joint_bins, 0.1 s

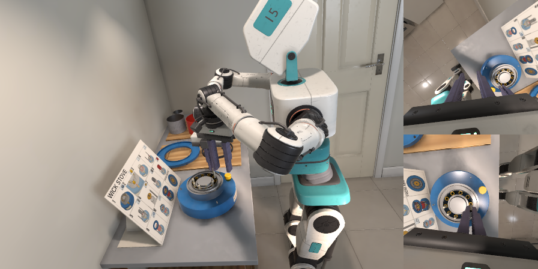R joints 104 -2 -100 82 -75 82 2, 411 81 174, 0 0 -100, -98 17 0, 7. L joints 137 64 -110 123 120 -98 -55, 330 270 307, -1 -1 -100, 92 -38 0, 37. Torso joints 399. Base. Camera 182 1012 829, 23 -86 -45, -97 -17 -18

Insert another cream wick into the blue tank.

127 128 127 128 127 127 128 12 128 128 128 128 128 128 128 73 128 128 128 128
